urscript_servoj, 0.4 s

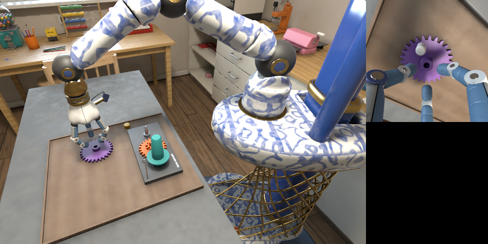R joints 5 56 23 71 -23 56 -96, 634 84 71, 1 1 -100, -46 89 0, 37, tips 0 -26 146, 23 13 146, -23 13 146. Torso joints 526. Base. Camera 335 614 570, -1 -78 -63, -100 0 0
servoj([0.0856, 0.9829, 0.4068, 1.2477, -0.4014, 0.9816, -1.6749])
rq_move(189)
set_thumb([0.000, -0.026, 0.146])
set_index([0.023, 0.013, 0.146])
set_middle([-0.023, 0.013, 0.146])
set_torso([0.526])
set_base([0.000, 0.000, 0.0000])

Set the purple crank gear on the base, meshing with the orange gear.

servoj([0.0805, 1.0318, 0.3919, 1.2503, -0.4152, 0.9293, -1.6685])
rq_move(195)
set_thumb([0.000, -0.024, 0.147])
set_index([0.021, 0.012, 0.147])
set_middle([-0.021, 0.012, 0.147])
